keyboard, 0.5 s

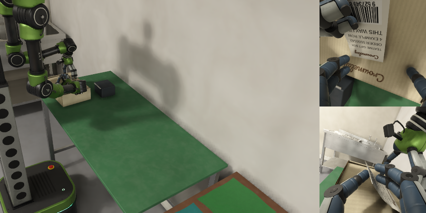R -599 924 1797, -52 0 85, 77 -45 46, 9, tips 0 -14 145, 12 12 146, -12 12 146. L -562 951 1883, 16 96 -22, -70 27 66, 105, tips 0 71 141, 12 -51 146, -12 -51 147. Base. Camera 1071, 4 52 85, 100 -9 0

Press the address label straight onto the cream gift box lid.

R> d2 w1 x1 L> a9 r3 w17 i3 e4 j2 x19 thumb 0 -16 3
